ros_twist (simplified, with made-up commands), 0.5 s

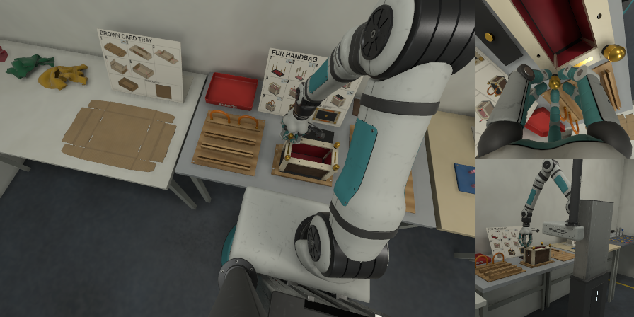R 479 91 153, 0 0 -100, -10 100 0, 28, tips 0 -22 147, 21 -7 147, 13 18 147, -13 18 146, -21 -7 147. Base. Camera -1 202 938, 38 9 -92, 24 -97 0

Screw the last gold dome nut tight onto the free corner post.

twist: {linear: {x: 0.000, y: 0.000, z: 0.000}, angular: {x: 0.00, y: 0.00, z: 1.90}}
gripper: {position: 0.029}
thumb: {thumb_x: 0.000, thumb_y: 0.000, thumb_z: 0.000}
index: {index_x: 0.000, index_y: 0.000, index_z: 0.000}
middle: {middle_x: 0.000, middle_y: 0.000, middle_z: 0.000}
ring: {ring_x: 0.000, ring_y: 0.000, ring_z: 0.000}
little: {little_x: 0.000, little_y: 0.000, little_z: 0.000}
cmd_vel: {linear: {x: 0.000, y: 0.000}, angular: {z: 0.000}}
